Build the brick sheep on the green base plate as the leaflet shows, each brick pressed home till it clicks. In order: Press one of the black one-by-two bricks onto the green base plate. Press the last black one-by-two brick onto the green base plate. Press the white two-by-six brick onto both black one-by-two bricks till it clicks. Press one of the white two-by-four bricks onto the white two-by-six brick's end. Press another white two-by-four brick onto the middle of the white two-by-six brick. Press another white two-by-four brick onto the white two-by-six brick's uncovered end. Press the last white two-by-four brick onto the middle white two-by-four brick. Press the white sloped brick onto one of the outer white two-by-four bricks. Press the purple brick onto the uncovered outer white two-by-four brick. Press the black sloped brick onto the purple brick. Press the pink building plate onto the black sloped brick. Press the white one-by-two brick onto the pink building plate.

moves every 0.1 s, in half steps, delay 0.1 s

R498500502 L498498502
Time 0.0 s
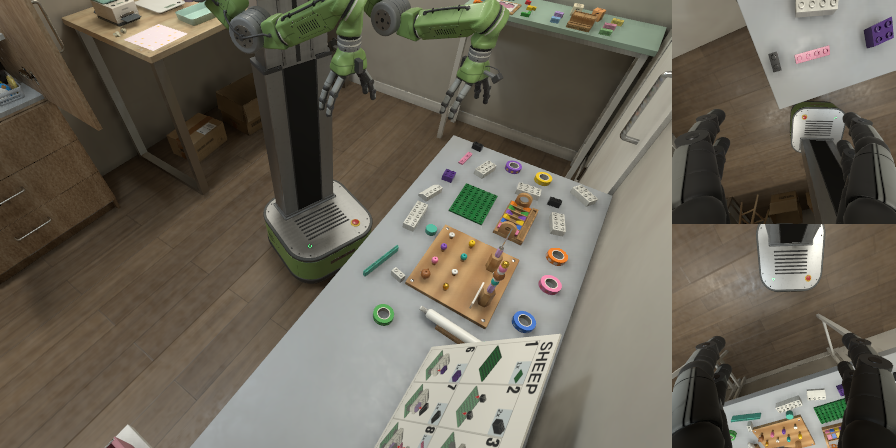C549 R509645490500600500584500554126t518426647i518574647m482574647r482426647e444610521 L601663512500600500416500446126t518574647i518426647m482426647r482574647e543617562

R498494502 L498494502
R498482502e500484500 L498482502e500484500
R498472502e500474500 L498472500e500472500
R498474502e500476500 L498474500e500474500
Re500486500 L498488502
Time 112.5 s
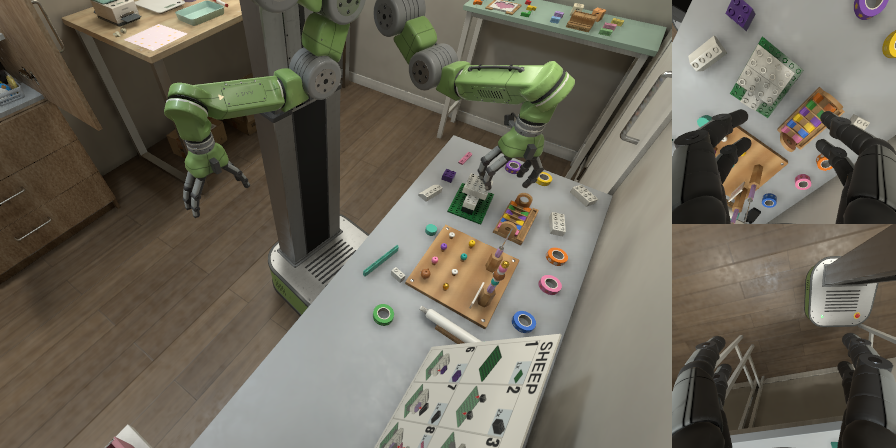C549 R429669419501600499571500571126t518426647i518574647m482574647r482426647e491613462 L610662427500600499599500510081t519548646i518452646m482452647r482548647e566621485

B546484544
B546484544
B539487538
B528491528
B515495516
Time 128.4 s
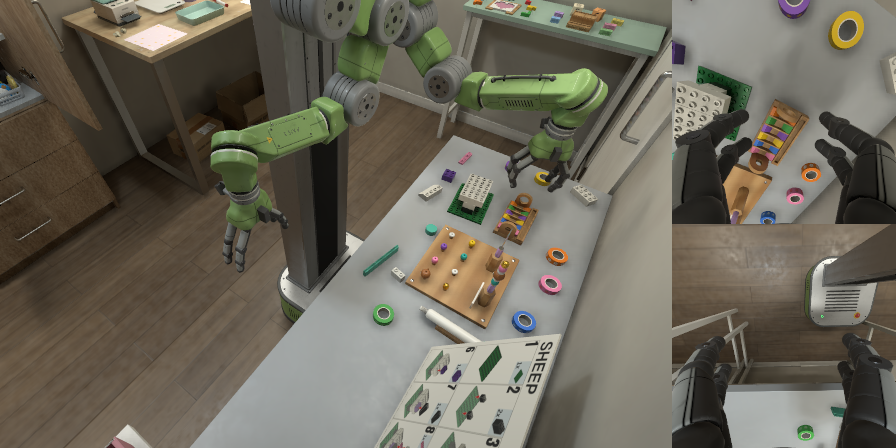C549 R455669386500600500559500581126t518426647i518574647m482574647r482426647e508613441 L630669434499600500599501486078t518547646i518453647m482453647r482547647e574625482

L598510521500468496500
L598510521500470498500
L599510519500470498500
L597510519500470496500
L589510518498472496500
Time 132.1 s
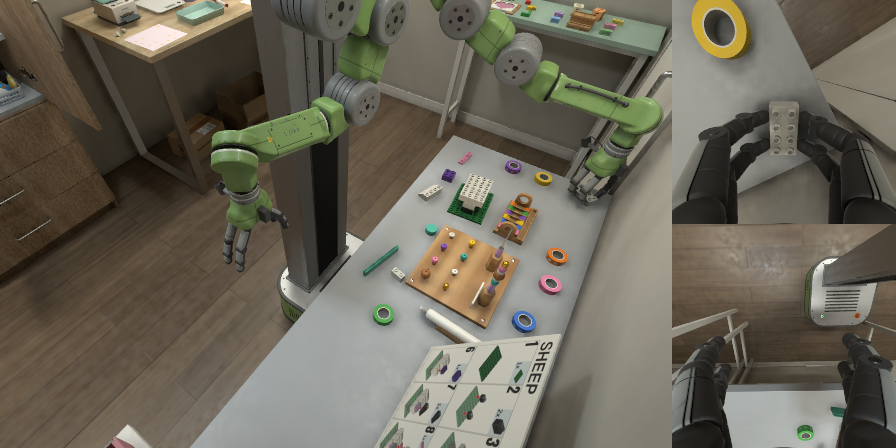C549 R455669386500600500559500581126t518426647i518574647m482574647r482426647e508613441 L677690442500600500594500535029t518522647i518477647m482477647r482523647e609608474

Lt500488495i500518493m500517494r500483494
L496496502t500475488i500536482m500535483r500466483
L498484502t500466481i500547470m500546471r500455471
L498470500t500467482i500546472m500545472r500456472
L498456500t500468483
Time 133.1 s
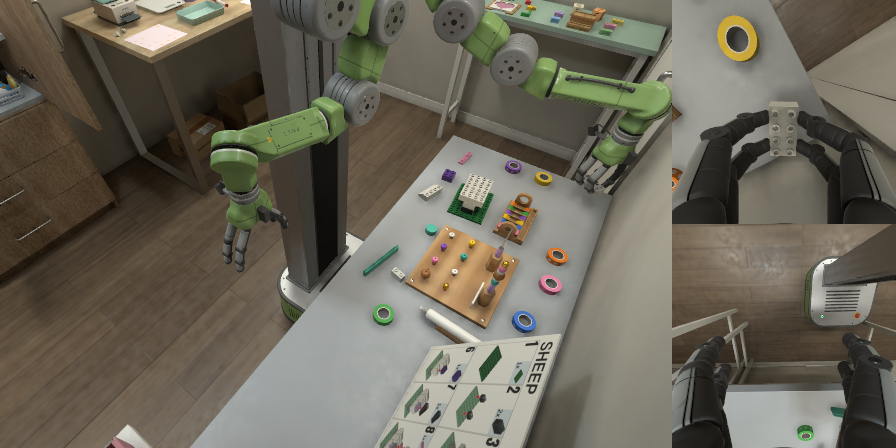C549 R455669386500600500559500581126t518426647i518574647m482574647r482426647e508613441 L677680442500600500594500535025t519519645i518479646m482479646r482520645e608609475

L496496500
L480486500500496500500
L458476497500490500500
L432474497500484500500
L412478494500480500500
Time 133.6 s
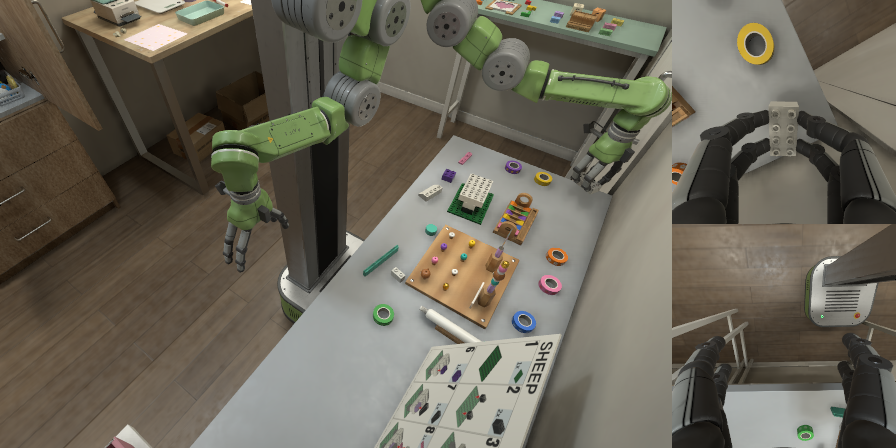C549 R455669386500600500559500581126t518426647i518574647m482574647r482426647e508613441 L671677441501600500592499540025t519519645i518479646m482479646r482520645e603612476

L400482495500478502500
L396484493500476502500
L396486493500474502500
L394488494500474502500
L394488494500476502500
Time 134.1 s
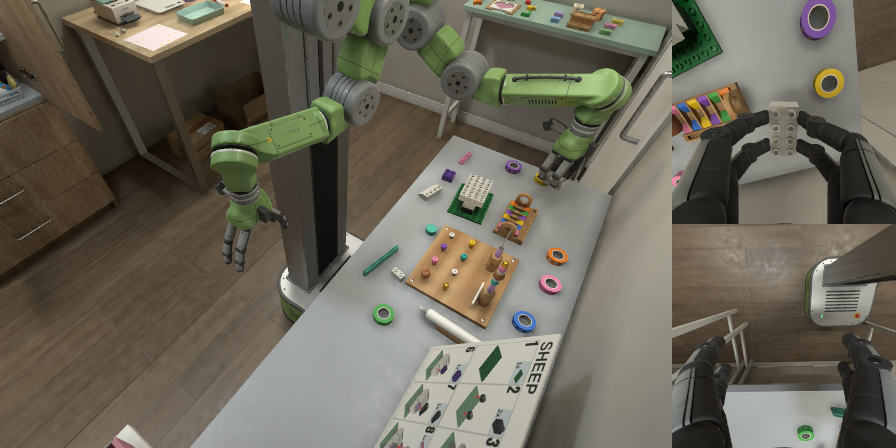C549 R455669386500600500559500581126t518426647i518574647m482574647r482426647e508613441 L644672440501600500581499559025t519519645i518479646m482479646r482520645e583622482

L394490492500476502500
L394490492500476502500
L392492494500474504500
L394494494500474504500
L398494493500476502500e452500533
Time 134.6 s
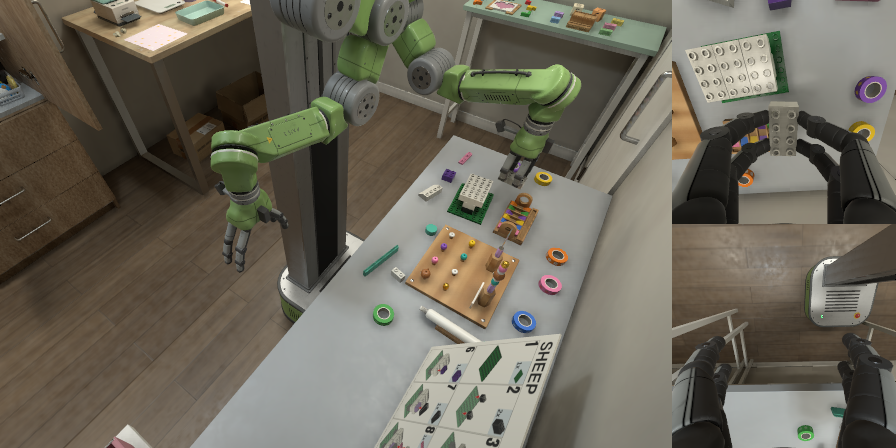C549 R455669386500600500559500581126t518426647i518574647m482574647r482426647e508613441 L615669438501600499564500576025t519519645i518479646m482479646r482520645e563624491

L410498494500480502500
L426506496500484502500
L452514497500490502500
L476520499500494502500
L490514501
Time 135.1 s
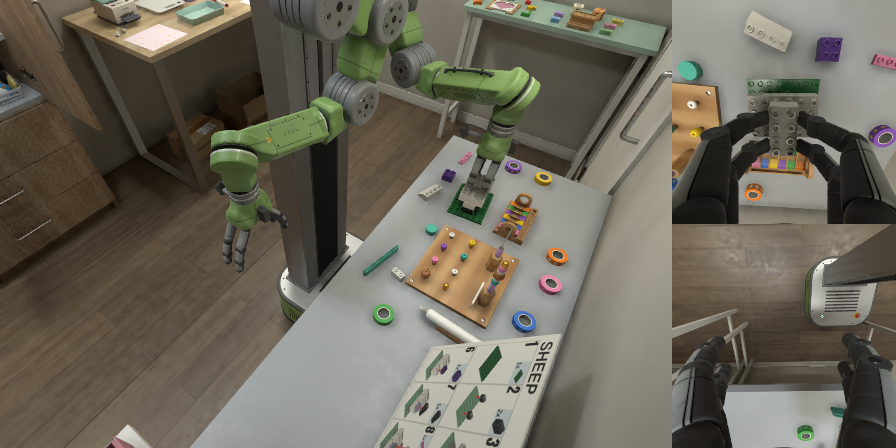C549 R455669386500600500559500581126t518426647i518574647m482574647r482426647e508613441 L596671437501600500552500585025t519519645i518479646m482479646r482520645e553625499

hold
hold
hold
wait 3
L502500500
L504502502502500500500
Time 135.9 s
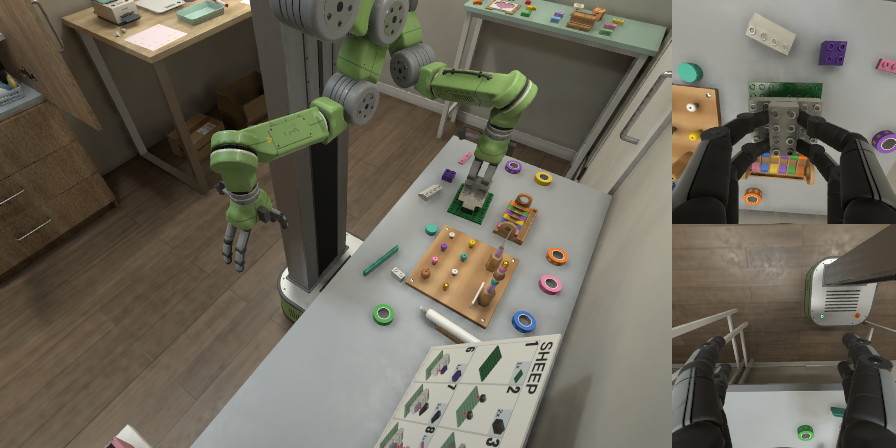C549 R455669386500600500559500581126t518426647i518574647m482574647r482426647e508613441 L596672437500600499552500585025t519519645i518479646m482479646r482520645e553625499

hold
L500502502
hold
L498502502
L498502500
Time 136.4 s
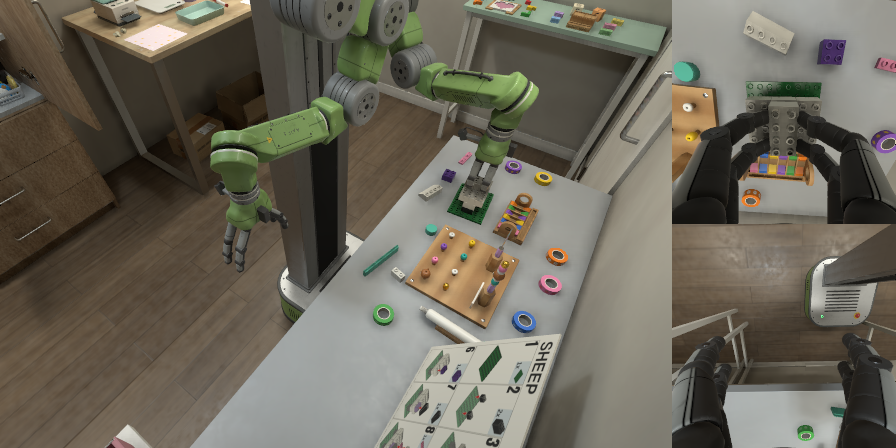C549 R455669386500600500559500581126t518426647i518574647m482574647r482426647e508613441 L596673437500600500552500586025t519519645i518479646m482479646r482520645e553625499

L498502500
L500502502
L500504502
L500504502
L498508502
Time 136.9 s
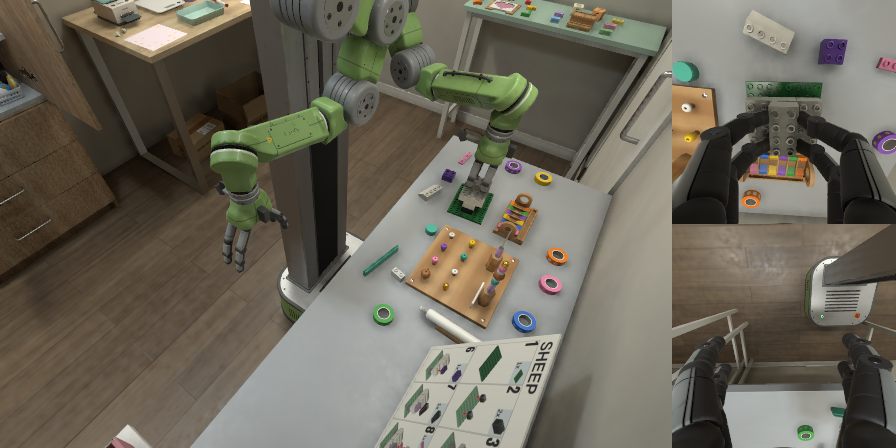C549 R455669386500600500559500581126t518426647i518574647m482574647r482426647e508613441 L596673437500600500552500586025t519519645i518479646m482479646r482520645e553625499

L498512502
L500518502
L500524502
L498528502
L500532502
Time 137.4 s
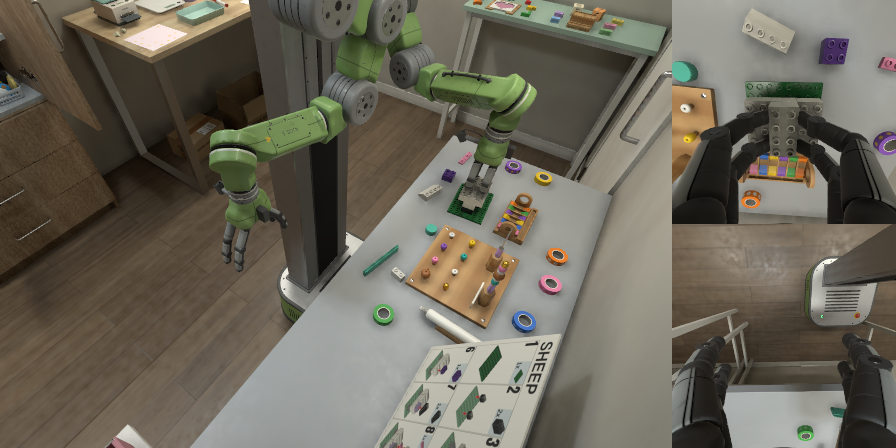C549 R454669387500600500559500581126t518426647i518574647m482574647r482426647e508613441 L596674437501600500552500586024t519519645i518479646m482479645r482520645e553626499

L500532502
L500532502
hold
L500522502
L500512502
